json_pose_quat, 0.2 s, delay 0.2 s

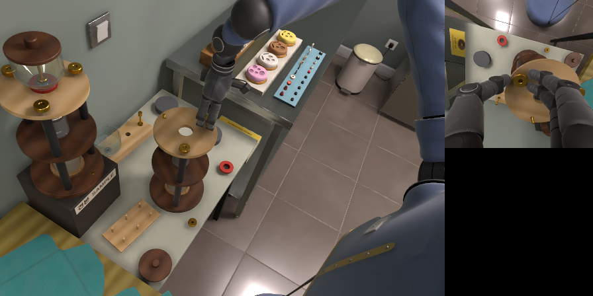R 674 -73 1097, 0 0 -100, -37 93 0, 33, tips 0 -28 177, 15 27 178, -15 28 179. Camera 298 517 1816, 29 -56 -77, -75 -64 18
{"arm": {"position": [0.674, -0.073, 1.097], "rotation": [0.001, -0.190, 0.982, 0.002], "gripper": 0.033, "thumb": [0.000, -0.028, 0.177], "index": [0.015, 0.027, 0.178], "middle": [-0.015, 0.028, 0.179]}}

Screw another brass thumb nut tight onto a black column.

{"arm": {"position": [0.675, -0.072, 1.097], "rotation": [0.003, -0.548, 0.837, -0.002], "middle": [-0.015, 0.027, 0.179]}}
